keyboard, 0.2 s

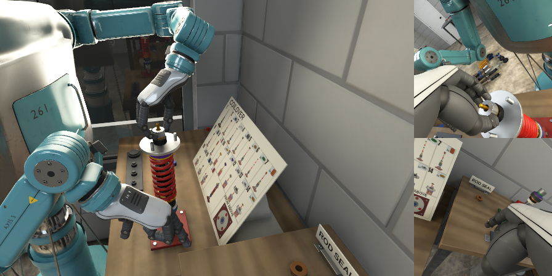R -95 409 328, 2 99 14, 99 0 -16, 72, tips 15 -12 123, 16 105 124, 6 44 74. L -110 296 533, 0 100 0, 69 0 72, 25, tips 16 -26 125, 24 -67 125, 6 -66 125. Base. Camera 1329, 0 51 86, 100 0 0

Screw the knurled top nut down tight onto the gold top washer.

R> x1 L> z9 thumb -1 2 0 index 0 -2 0 middle 0 -4 0
